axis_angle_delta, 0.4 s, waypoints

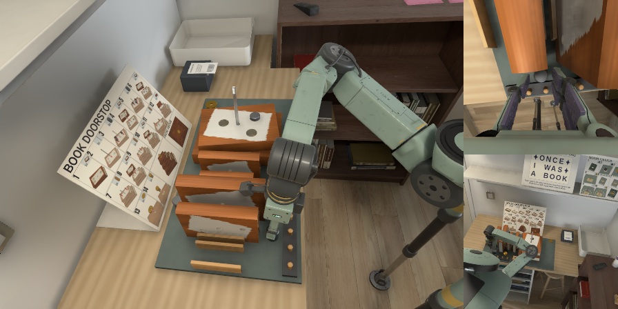R 539 231 944, 11 3 -99, 23 -97 0, 41. Base. Camera 424 522 1570, 37 -53 -76, -88 -47 -10

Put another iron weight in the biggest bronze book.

position: 0.0 0.0 -2.8; rotation: 0.51 -0.05 0.86 0.2
